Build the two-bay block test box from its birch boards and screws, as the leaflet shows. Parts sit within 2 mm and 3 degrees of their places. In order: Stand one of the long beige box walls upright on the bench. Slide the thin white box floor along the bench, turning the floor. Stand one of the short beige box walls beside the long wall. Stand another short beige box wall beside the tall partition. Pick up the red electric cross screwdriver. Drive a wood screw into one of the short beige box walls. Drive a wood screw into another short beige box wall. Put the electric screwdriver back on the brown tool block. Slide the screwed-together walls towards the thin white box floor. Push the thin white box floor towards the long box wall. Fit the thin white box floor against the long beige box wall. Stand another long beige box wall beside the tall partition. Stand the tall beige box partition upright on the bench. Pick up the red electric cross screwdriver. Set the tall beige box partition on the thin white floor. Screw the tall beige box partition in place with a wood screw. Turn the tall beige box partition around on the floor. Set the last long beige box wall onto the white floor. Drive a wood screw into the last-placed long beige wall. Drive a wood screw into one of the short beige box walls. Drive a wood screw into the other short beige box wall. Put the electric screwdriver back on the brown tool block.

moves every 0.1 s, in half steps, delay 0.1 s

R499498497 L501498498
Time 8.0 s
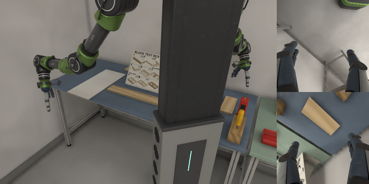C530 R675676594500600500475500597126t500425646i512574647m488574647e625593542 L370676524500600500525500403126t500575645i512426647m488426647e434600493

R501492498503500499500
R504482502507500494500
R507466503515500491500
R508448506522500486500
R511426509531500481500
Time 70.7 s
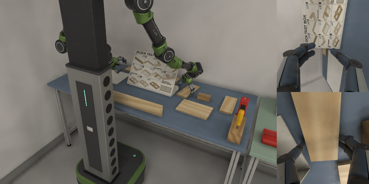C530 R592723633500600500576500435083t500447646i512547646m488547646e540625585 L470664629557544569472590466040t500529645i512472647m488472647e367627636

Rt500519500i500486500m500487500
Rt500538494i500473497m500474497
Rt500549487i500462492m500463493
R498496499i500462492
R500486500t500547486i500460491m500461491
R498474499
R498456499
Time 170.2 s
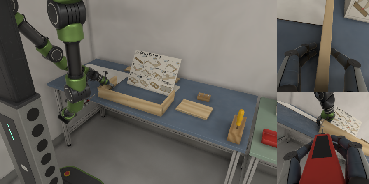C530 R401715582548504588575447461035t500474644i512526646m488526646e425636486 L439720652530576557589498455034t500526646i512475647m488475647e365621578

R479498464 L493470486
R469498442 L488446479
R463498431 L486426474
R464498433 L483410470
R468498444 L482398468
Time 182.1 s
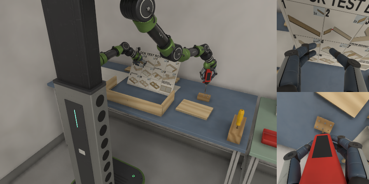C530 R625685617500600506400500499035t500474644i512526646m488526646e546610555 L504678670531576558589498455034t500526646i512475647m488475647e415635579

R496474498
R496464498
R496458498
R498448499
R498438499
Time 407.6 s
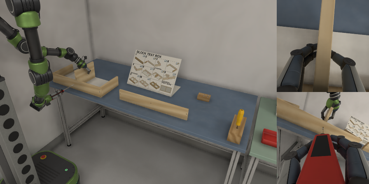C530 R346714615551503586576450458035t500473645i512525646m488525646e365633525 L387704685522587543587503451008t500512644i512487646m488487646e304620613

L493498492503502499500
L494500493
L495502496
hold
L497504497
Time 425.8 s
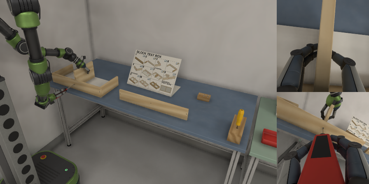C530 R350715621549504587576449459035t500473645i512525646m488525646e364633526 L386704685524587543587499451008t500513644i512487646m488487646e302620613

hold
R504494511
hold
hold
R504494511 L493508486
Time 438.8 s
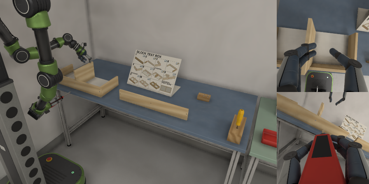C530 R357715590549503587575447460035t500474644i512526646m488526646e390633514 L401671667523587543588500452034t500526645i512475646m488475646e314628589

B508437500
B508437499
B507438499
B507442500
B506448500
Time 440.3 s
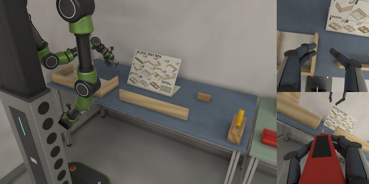C530 R407715569549503587575447460035t500474644i512526646m488526646e437633494 L450671646523587543588500452034t500526645i512475646m488475646e361628570

R538484493506516507500 L482504496518512508500
R563474491509528513500 L465508495531522514500m500499500
R582468489512538517500 L454510495541528521500
R602460487518546519500 L443514494550536525500t500501501
R616454486519552522500 L436516495555542529500
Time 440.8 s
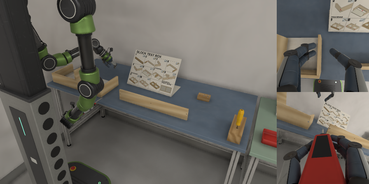C530 R419711568563503577570456444035t500474644i512526646m488526646e443632491 L445672645522580556580518442035t500526645i512474646m488474647e355630563

R623450485521554522500 L432518496555546534500
R626450484521556522500 L430518495554548535500
R626450482521556522500 L430518495551550538500
R627450485522556523500 L429518497548552539500
R627448485522556523500 L429518497545554542500
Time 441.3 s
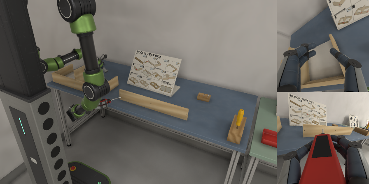C530 R447701564588507546547476415035t500474644i512526646m488526646e450631481 L430676645528559575547560435036t500527646i512474646m488474647e344633553

R627448485521556522500 L429518497542554543500
R627448485521556522500 L428516498539554544500
R627448487521554522500 L428516498536556547500
R619450488520552520500 L428516498531556549500
R609454488518546519500 L428516500526558549500
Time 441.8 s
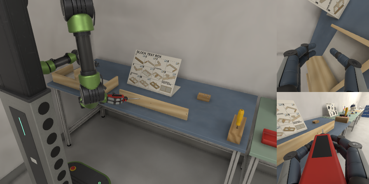C530 R475691560598520509510496401035t500474644i512526646m488526646e443629470 L416679645543548576497585448036t500527646i512474646m488474647e336633545

R587462491515538516500 L428516500524558550500
R567470493512528512500 L428514500518558552500
R539480496508516506500 L428514498516558553500
R518490499 L428514500511558553500
R504496500500502500500 L428514500506558555500
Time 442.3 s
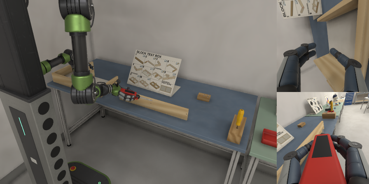C530 R491685558595530488486505401035t500474644i512526646m488526646e436630471 L400683645555556562446580474036t500527646i512474646m488474647e335632541

L429514501503558556500
R498498499500500500500 L429512501499558556500
L429512501494558557500
L429512501490558557500
L431514502485556557500
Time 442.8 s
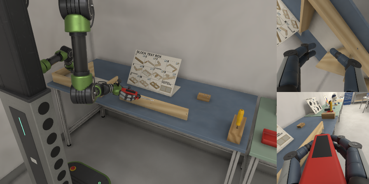C530 R491685559595530488486505401035t500474644i512526646m488526646e436630471 L385686645549579538414551507036t500527646i512474646m488474647e338633544

L433514503481554557500
L433514503477552556500
L437512503474548552500
L442510502474544548500
L453508501478534538500
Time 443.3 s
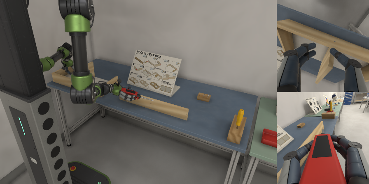C530 R491685559595530488486505401035t500474644i512526646m488526646e436630471 L370690645522597509409518538036t500527646i512474646m488474647e342633554

L463506499482526529500
L478504499490516517500
hold
hold
hold
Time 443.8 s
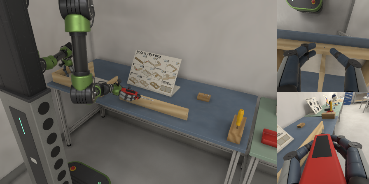C530 R491685559595530488486505401035t500474644i512526646m488526646e436630471 L364692645506600496414507550036t500527646i512474646m488474647e344632558

L503502508
L509504519
L517508536
L522510549
L530512560
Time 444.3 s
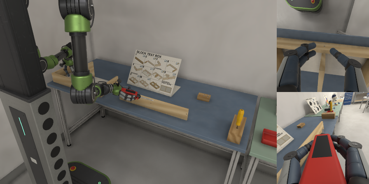C530 R491685558595530488486505401035t500474644i512526646m488526646e436630471 L366693649506600496414507550036t500527646i512474646m488474647e346632563

L534512566
L538512567
L539512568
L537512565
L535510559
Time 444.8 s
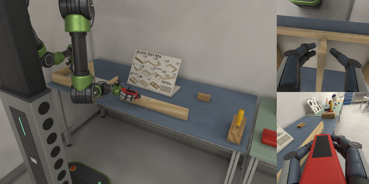C530 R491685559595530488486505401035t500474644i512526646m488526646e436630471 L373696664506600496414507550036t500527646i512474646m488474647e353627579

L527508547
L521504536
hold
L505498509
hold
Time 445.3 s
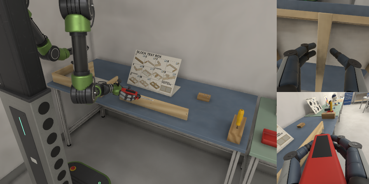C530 R491685559595530488486505401035t500474644i512526646m488526646e436630471 L378698673506600496414507550036t500527646i512474646m488474647e357623588

Lt500495500i500503500m500504500
Lt500494500i500504500m500505500
Lt500494500i500504500m500505500
Lt500494500i500504500m500505500
Lt500494500i500504500m500505500
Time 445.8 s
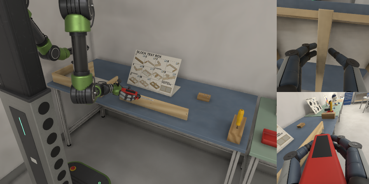C530 R491685559595530488486505401035t500474644i512526646m488526646e436630471 L379698673506600496414507550026t500521646i512478646m488479646e357623588

L499498497t500494500i500504500m500505500
Lt500494500i500504500m500505500
Lt500494500i500504500m500505500
Lt500499499i500504500m500505500
Lt500500499i500504500m500501500
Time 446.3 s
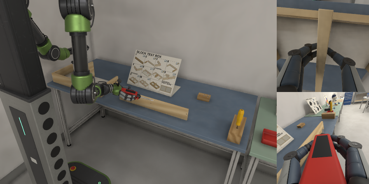C530 R491685559595530488486505401035t500474644i512526646m488526646e436630471 L378698673506600497414507550013t500514646i512484646m488485647e357623588

Li500504500m500500499
Li500504500
Lt500484493i500510496m500513495
Lt500470483i500521490m500525489
Lt500461472i500530482m500532482
hold
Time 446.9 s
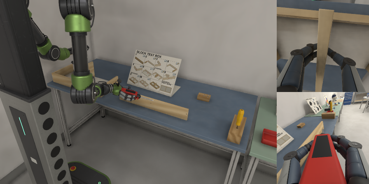C530 R491685559595530488486505401035t500474644i512526646m488526646e436630471 L378698673506600496414507550008t500513644i512487646m488487646e357623588

Lt500463474
Lt500464475
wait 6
L501490498
L501486498
L501480498
L501472498
L501464498
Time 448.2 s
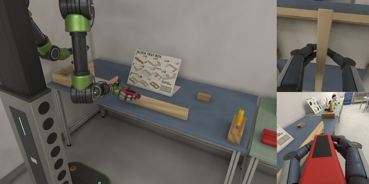C530 R491685559595529488486505401035t500474644i512526646m488526646e436630471 L379697673506600496414507550008t500512644i512487646m488487646e357623587

L502462496
Rt500539479i500466485m500466486 L502456496
L501462498
hold
hold
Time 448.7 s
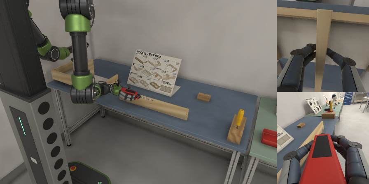C530 R491685559595529488486505401035t500474644i512526646m488526646e436630471 L379691673506600496414507550008t500512644i512487646m488487646e356624587

hold
hold
hold
L500488496
hold
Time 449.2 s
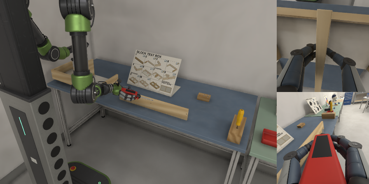C530 R491685559595529488486505401035t500474644i512526646m488526646e436630471 L379691673506600496414507550008t500512644i512487646m488487646e356624587

Lt500464476i500530482m500532481
hold
hold
hold
hold
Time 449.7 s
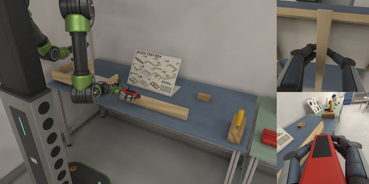C530 R491685559595529488486505401035t500474644i512526646m488526646e436630471 L379692673506600496414507550008t500512644i512487646m488487646e356624587

hold
hold
hold
hold
hold
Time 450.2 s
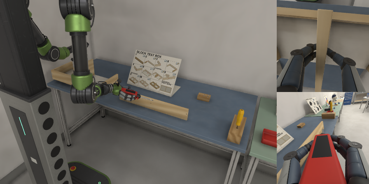C530 R491685559595529488486505401035t500474644i512526646m488526646e436630471 L379692673506600496414507550008t500512644i512487646m488487646e356624587

hold
L502488496500496500500
L502488496500494500500
L503488497500490500500
L503488497503488499500
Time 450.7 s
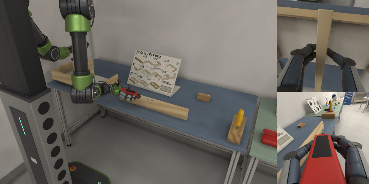C530 R491685559595529488486505401035t500474644i512526646m488526646e436630471 L379692673506600496412507548008t500512644i512487646m488487646e357623587

L505486498503484499500
L507486499501480498500
L510486498501474498500
L512488499501470498500
L512488499500464500500t500465477m500533481
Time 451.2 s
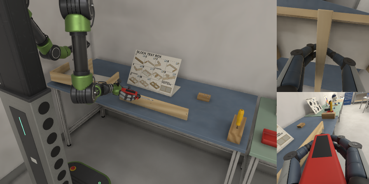C530 R491685559595529488486505401035t500474644i512526646m488526646e436630471 L381692673508600498406508533008t500512644i512487646m488487646e358622589

L512488499500460500500
L513488499500458500500
L514486498500456500500
L514486498500454500500
L516486498500452500500
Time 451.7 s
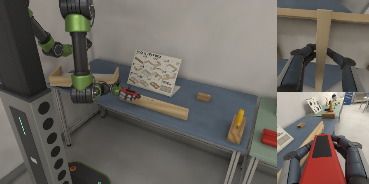C530 R491685559595529488486505401035t500474644i512526646m488526646e436630471 L384691673508600501400508502008t500513644i512487646m488488646e361619595

L516488498500450500500
L516488498500450500500
L516488498500450500500
L516488498500450500500
L516486498500448500500
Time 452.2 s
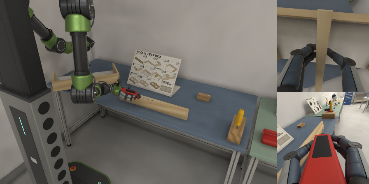C530 R491685559595529488486505401035t500474644i512526646m488526646e436630471 L388692674507600504407508465008t500513644i512487646m488488646e364614601

L516486498500448500500
L515486500500450500500
L516488498500450500500
L516488498500450500500
L516488498500450500500
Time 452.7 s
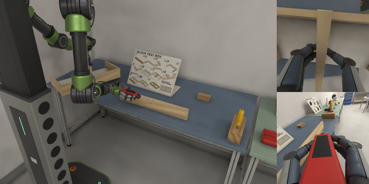C530 R491685559595529488486505401035t500474644i512526646m488526646e436630471 L391692674505600506427508432008t500513644i512487646m488488646e367608607

L516486498501450498500
L516486498501450498500
L516486498500450500500
L516488498500450500500
L518486499500450500500
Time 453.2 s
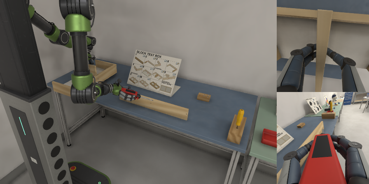C530 R491685559595529488486505401035t500474644i512526646m488526646e436630471 L395691675502600508457508410008t500513644i512487646m488488646e368604612

L517488497500450500500
L516486498501450498500
L517488497501450498500
L516488498501448498500
L516486498500448500500
